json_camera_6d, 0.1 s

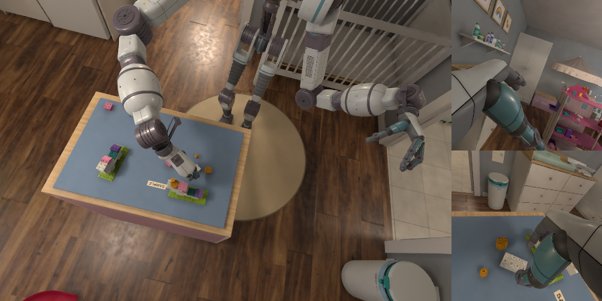R -150 77 975, 3 27 96, 64 73 -23, 34, tips 22 20 153, 22 95 155, 9 54 93. L 569 3 829, -77 62 12, -40 -62 67, 119, tips 21 13 152, 30 -130 154, 6 -130 154. Base. Camera 1022, 11 -39 -91
{"right": {"position": [-0.150, 0.077, 0.975], "rotation": [0.768, -0.621, 0.153, 0.639, 0.734, -0.229], "gripper": 0.034, "thumb": [0.022, 0.020, 0.153], "index": [0.022, 0.095, 0.155], "middle": [0.009, 0.054, 0.093]}, "left": {"position": [0.569, 0.003, 0.829], "rotation": [-0.493, -0.470, -0.732, -0.402, -0.624, 0.671], "gripper": 0.119, "thumb": [0.021, 0.013, 0.152], "index": [0.030, -0.130, 0.154], "middle": [0.006, -0.130, 0.154]}, "base": [0.000, 0.000, 0.000]}

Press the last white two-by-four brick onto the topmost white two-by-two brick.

{"right": {"position": [-0.151, 0.079, 0.982], "rotation": [0.763, -0.628, 0.155, 0.646, 0.729, -0.226], "gripper": 0.034, "thumb": [0.022, 0.021, 0.153], "index": [0.022, 0.095, 0.155], "middle": [0.009, 0.055, 0.092]}, "left": {"position": [0.569, 0.003, 0.829], "rotation": [-0.492, -0.470, -0.733, -0.402, -0.624, 0.670], "gripper": 0.119, "thumb": [0.021, 0.013, 0.152], "index": [0.030, -0.130, 0.154], "middle": [0.006, -0.130, 0.154]}, "base": [0.000, 0.000, 0.000]}
